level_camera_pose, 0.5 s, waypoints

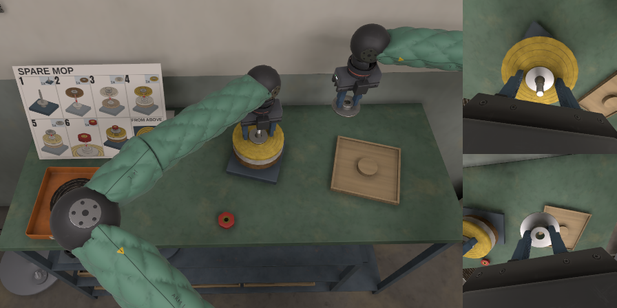R 318 800 677, 0 100 0, 99 0 15, 35. L 70 872 621, 0 100 0, 99 0 15, 65. Camera 1007, -1 85 53, 100 1 0
R580700419500600500599500515035 L517718405500600500599500515065

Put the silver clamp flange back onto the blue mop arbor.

R576697419500600500599500516000 L517712405500600500599500516076
